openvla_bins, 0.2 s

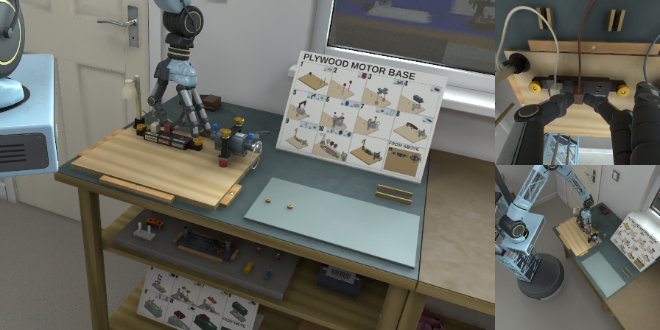R -221 -125 1328, -18 94 30, 92 27 -29, 13, tips 0 -18 175, 30 108 171, 0 19 178, -30 98 176. Base. Camera 615, 8 -87 -48

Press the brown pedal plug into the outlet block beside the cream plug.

128 128 128 128 128 128 0 128 128 128 128 128 128 128 128 128 128 128 128 128 128 128
